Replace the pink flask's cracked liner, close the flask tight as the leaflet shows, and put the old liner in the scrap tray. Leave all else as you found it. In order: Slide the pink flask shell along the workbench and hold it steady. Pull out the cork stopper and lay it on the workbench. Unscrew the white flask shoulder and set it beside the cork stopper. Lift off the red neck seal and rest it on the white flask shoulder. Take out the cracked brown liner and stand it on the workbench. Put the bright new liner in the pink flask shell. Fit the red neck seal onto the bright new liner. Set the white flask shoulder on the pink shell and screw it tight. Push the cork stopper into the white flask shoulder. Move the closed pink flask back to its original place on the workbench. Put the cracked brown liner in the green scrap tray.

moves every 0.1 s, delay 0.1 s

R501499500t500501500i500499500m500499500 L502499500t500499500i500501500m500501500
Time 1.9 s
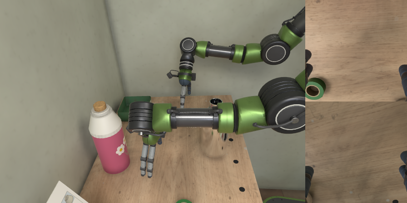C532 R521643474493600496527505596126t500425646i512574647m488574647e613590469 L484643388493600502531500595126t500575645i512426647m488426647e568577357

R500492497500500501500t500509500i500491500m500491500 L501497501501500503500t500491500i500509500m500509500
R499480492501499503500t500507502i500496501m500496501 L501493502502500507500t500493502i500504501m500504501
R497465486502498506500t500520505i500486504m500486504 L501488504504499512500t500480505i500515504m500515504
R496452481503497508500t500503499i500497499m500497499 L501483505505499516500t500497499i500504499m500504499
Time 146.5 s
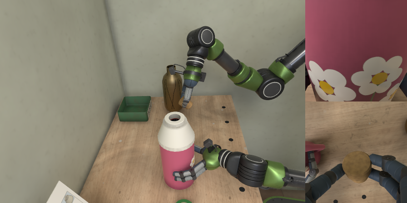C532 R518613430470595509519497598031t500477644i512527647m488522646e602618447 L505650386402518510511500599104t500559645i512438646m488438647e643643346

R503457470500492522500 Lt500453496m500536499
R502458467499492522500
R502461463499492521500
R501464459498492521500
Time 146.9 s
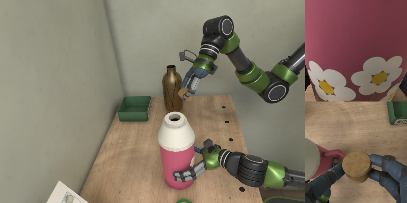C532 R517598419445584504510501600031t500477644i512527647m488522646e603619442 L505650386402518510511500599104t500559645i512438646m488438646e643643346

R500471454498491521500
R498477451497491521500
R497487447497491521500
R497495448497492520500
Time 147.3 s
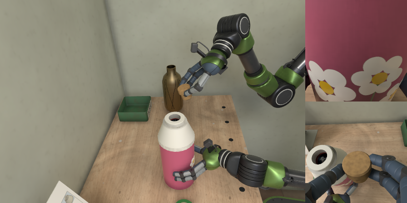C532 R516588402426567496498505600031t500477644i512527647m488522646e608621436 L505650386402518510511500599104t500559645i512438646m488438646e643643346

R497501457497493516500
R498503468498495512500
R499502483
R501501493499498503500
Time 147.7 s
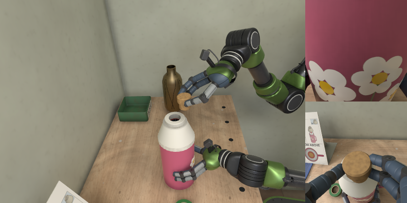C532 R515588387416553488490506599031t500477644i512527647m488522646e613624432 L505650386402518510511500599104t500559645i512438646m488438646e643643346

hold
hold
hold
hold
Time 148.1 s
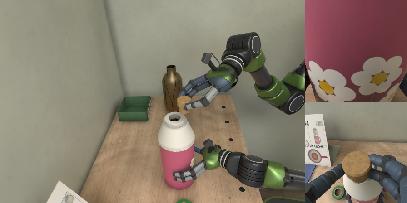C532 R514588386415551486488507599031t500477644i512527647m488522646e614625432 L505650386402518510511500599104t500559645i512438646m488438646e643643346

R490501500501500500500
R479503499
R477507499
R484511500501500500500
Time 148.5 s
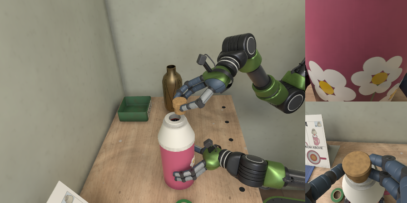C532 R509589386415552487488506599031t500477644i512527647m488522646e611623432 L505650386402518510511500599104t500559645i512438646m488438646e643643346

R494512501t500534483i500464483
R499511501
R502509501500500501500
R502508500
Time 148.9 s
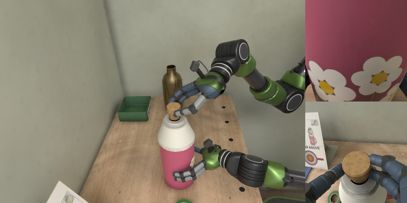C532 R507594386415552487488505599031t500477644i512526647m488522646e612624433 L505650386402518510511500599104t500559645i512438646m488438646e643643346

R502505500
hold
hold
hold
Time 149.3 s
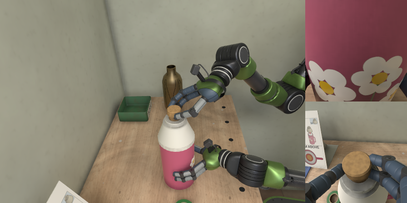C532 R507595386415551487488505599031t500476644i512526647m488522646e613624433 L505650386402518510511500599104t500559645i512438646m488438646e643643346

Rt500527489i500472489m500479492
R503498501t500510497i500490497m500492498
R502498501t500499500i500501500m500501500
R501499501500500499500t500498500i500502500m500502500
R500499501500501496500t500497500i500503500m500503500
R500498501500502491500t500497500i500503500m500504500
R500497500500503486500t500487500i500511500m500515500
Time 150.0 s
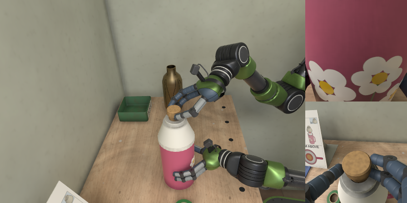C532 R507595386416554488489505599038t500473644i512530647m488525646e611623433 L505650386402518510511500599104t500559645i512438646m488438646e643643346

R500497500501503482500t500483501i500514500m500518501
R500497500501504479500m500515500
R499497501501504478500
R499497501501504478500t500497500
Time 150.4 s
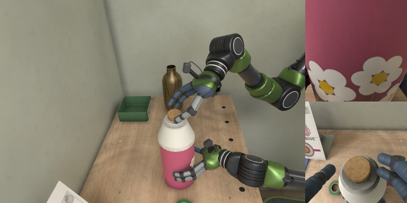C532 R506595386430571492494506600068t500457645i512542647m488542647e602614430 L505650386402518510511500599104t500559645i512438646m488438646e643643346

R499497501501504479500m500501500
R499497501501504479500
R499497501500504479500
R499497501500504479500
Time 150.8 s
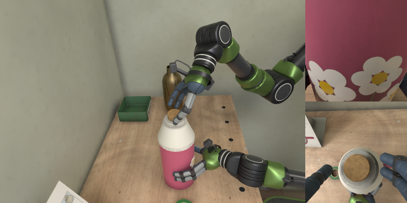C532 R506595386450587496501505600071t500455645i512544647m488544646e593604427 L505650386402518510511500599104t500559645i512438646m488438646e643643346

R499497501500504479500
R499497502501504479500
R499497501501504479500
R499498501501504479500
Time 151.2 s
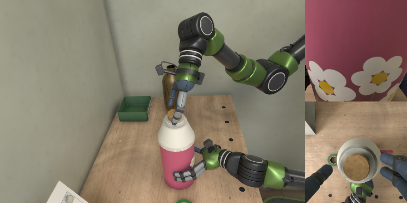C532 R505595386474597498507504600071t500455645i512544647m488544646e586591427 L505650386402518510511500599104t500559645i512438646m488438646e643643346

R499498501501504480500
R500498501500503484500
R500498501500502489500
hold
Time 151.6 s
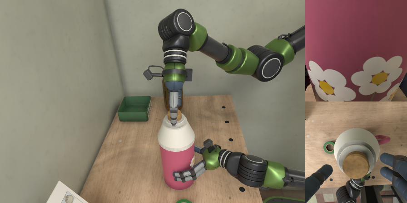C532 R505595386497600500512500599071t500455645i512544647m488544646e581580426 L505650386402518510511500599104t500559645i512438646m488438646e643643346

R502499501500501498500
hold
hold
hold
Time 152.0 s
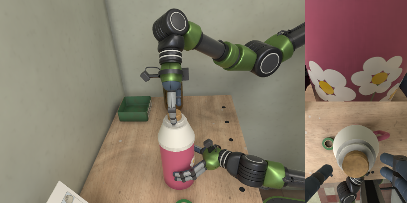C532 R505595386500600500513500599071t500455645i512544647m488544646e581578426 L505650386402518510511500599104t500559645i512438646m488438646e643643346

R502500501t500504500i500496500m500496500
R502501501500499501500t500512500i500488500m500488500
Rt500512500m500488500
Rt500512500i500488500m500488500
Rt500512500i500488500m500488500
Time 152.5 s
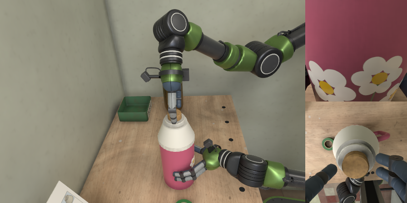C532 R505595386500600500512500599051t500466645i512534647m488534647e581579426 L505650386402518510511500599104t500559645i512438646m488438646e643643346

Rt500512500i500487500m500488500
Rt500507500i500492500m500492500
Rt500510496i500494497m500495498
Rt500525489i500483493m500484494
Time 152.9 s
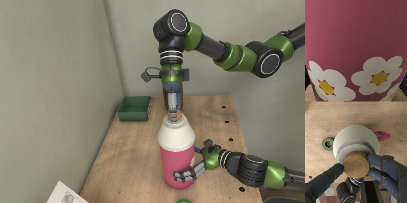C532 R505595386500600500512500599035t500473646i512525648m488525647e581579426 L505650386402518510511500599104t500559645i512438646m488438646e643643346

Rt500537480i500472488m500473489
Ri500471488m500472488
Rt500536482i500468487m500470488
R501502501t500530486i500472489m500473490
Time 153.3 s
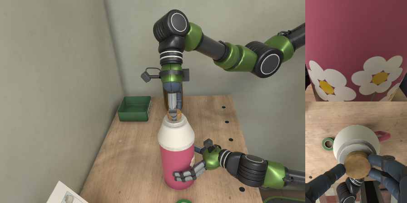C532 R505595386500600500512500599032t500476644i512526646m488525646e581579426 L505650386402518510511501599104t500559645i512438646m488438646e643643346

R501505501t500525490i500476492m500478492
R502508502
R502511502t500529487i500474490m500475491
R501513502t500533485i500471489m500473490
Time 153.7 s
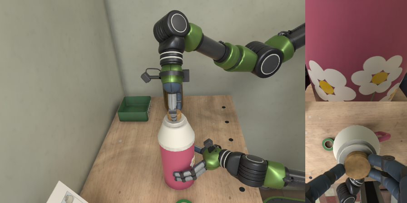C532 R505596386499600500512500599032t500476644i512525646m488525646e581580426 L505650386402518510511500599104t500559645i512438646m488438646e643643346

R501515502t500536481i500469487m500471488
Ri500470488
R500514503
Rm500472489
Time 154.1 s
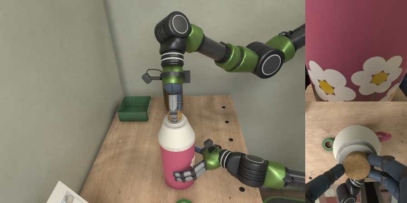C532 R505596386499600500512500599032t500475644i512524645m488524645e581580426 L505650386402518510511500599104t500559645i512438646m488438646e642643346

hold
hold
R501509503
R501505503
R501501502
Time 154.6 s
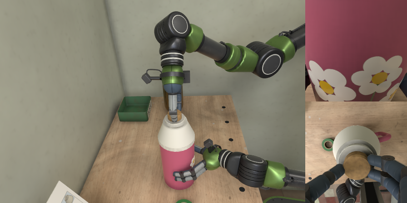C532 R505596386499600500512500599032t500475644i512524645m488524645e581580426 L505650386402518511511500599104t500559645i512438646m488438646e642643346

R501497502
hold
hold
Rt500534483i500472489m500473490
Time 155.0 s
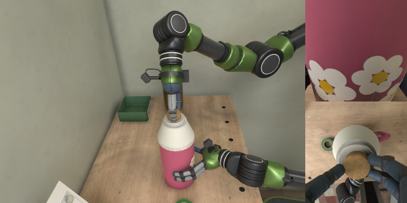C532 R505596386500600501512499599032t500475644i512525646m488524645e581579426 L505650386402518511511501599104t500559645i512438646m488438646e643643346

R502498501t500529488i500476492m500478493
Rt500527490i500478493m500480494
Rt500520493i500483495m500485495
R502498501t500507498i500494499m500494499 L502499501
R502497501t500500499i500501500m500501500 L503499501
R502498501t500499500i500502500m500502500 L502499501
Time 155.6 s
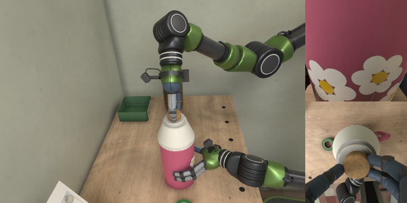C532 R505596386500600500512500599035t500473644i512526646m488525646e581579426 L505650386402518510511500599104t500559645i512438646m488438646e643643346

R502497501t500498500i500503500m500503500
R502486501t500497500i500504500m500504500 Lt500452496i500537500m500535500
R502474503t500487500i500512500m500513500
R503465510500502504500t500478501i500520500m500520500
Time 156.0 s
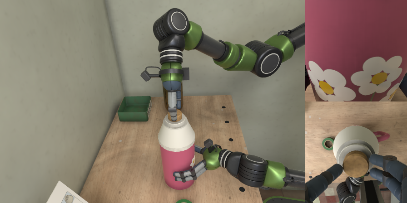C532 R505592386500600500512500599046t500468644i512531646m488531646e580577426 L505650386402518510511500599104t500559645i512438646m488438646e643643346

R504466521501503508500t500473501i500526500m500526500 L501497501
R507475539502505513500t500476501i500525500m500525500 L501491501
R509486555502505515500i500517500 L499484502
R511497565503506516500m500509500 L489477505500501501500
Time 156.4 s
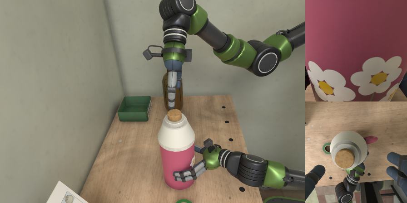C532 R506582397487599502517500599104t500439646i512560647m488559647e581582431 L505648386402519511511500599104t500559645i512438646m488438646e643643346

R512503568504506516500 L477475509500502501500
R512507568504506515500t500499500 L465476512500503501500
R512510568504506515500 L458479514500503500500
R513511567504506515500 L455484515500503500500
